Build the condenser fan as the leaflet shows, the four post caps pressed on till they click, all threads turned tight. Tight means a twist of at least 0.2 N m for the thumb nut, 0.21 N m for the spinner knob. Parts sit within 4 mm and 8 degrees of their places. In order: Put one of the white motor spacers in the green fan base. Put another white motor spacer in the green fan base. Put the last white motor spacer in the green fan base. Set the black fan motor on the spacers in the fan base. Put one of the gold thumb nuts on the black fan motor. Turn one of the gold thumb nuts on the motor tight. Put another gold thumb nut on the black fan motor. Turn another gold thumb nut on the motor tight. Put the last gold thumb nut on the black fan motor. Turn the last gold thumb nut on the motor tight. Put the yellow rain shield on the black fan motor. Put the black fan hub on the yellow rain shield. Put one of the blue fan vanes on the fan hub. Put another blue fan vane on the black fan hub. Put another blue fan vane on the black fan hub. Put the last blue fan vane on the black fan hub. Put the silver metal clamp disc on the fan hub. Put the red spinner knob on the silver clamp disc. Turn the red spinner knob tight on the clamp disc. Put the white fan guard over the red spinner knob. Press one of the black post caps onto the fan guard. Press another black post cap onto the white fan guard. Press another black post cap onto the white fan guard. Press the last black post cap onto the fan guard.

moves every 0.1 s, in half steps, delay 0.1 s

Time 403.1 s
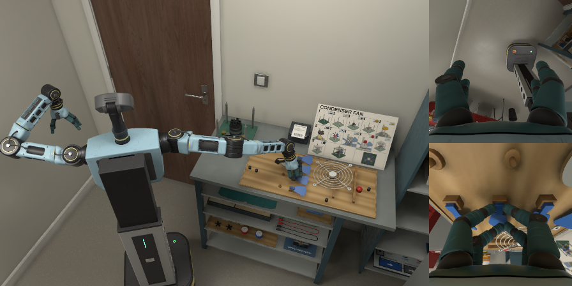C543 R598852556536592487535500594010t519486630i519511630m481513630r481500627e511777537 L295784593500600500599500517112t519566631i519434631m481434631r481566631e259764534

R499488497i500486494m500485494r500508496
R497480497t500511496m500484493r500508495
R497474497t500508498i500490496m500489496r500505498
R497468497t500502499i500498499m500498499r500498501
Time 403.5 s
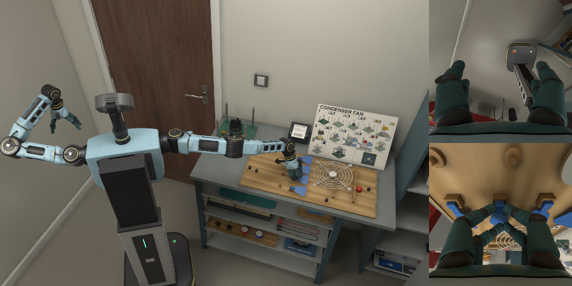C543 R599851556536592487535500594009t519487630i519511630m481511630r481500628e511776537 L295784593500600500599500517112t519566631i519434631m481434631r481566631e259764534

R499464497r500498501e500492489
R499458497t500502499m500498499
R498458499
R498464499
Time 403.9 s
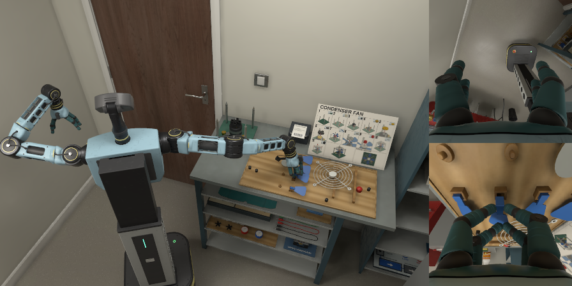C543 R598845556536593487535500594011t519486630i519513631m481511630r481497629e510774535 L295784593500600500599500517112t519566631i519434631m481434631r481566631e259764534

R498474499
hold
hold
hold
